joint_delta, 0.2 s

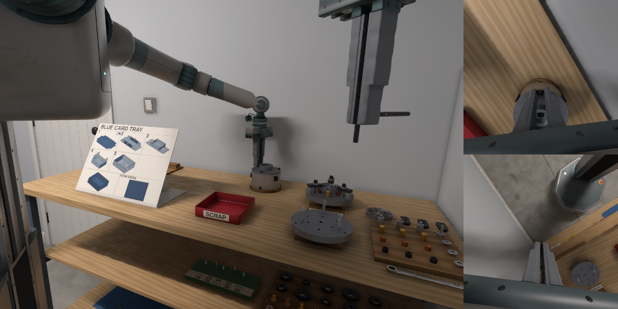R joints 115 71 -105 132 -78 92 -123, 426 -358 371, 0 0 -100, -6 100 0, 4. L joints 76 46 -96 67 87 -71 -49, 693 434 97, 0 0 -100, 94 33 0, 16. Torso joints 896. Base. Camera 167 -599 390, 35 91 -21, 93 -36 1

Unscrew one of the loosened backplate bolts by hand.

R500500500500500500500496 L507498487497508504139500 B500500500
